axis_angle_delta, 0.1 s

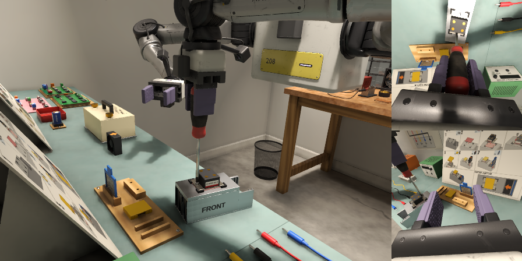R 462 -138 200, 82 57 -5, 57 -82 0, 52. L 507 107 235, 0 1 -100, 24 97 0, 29. Camera 826 508 368, -58 -74 -34, -80 60 3

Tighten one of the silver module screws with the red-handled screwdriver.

right position: 0.0 0.0 0.0
left position: 0.0 0.0 0.2; rotation: -0.03 0.00 -1.00 16.0; gripper: 0.0
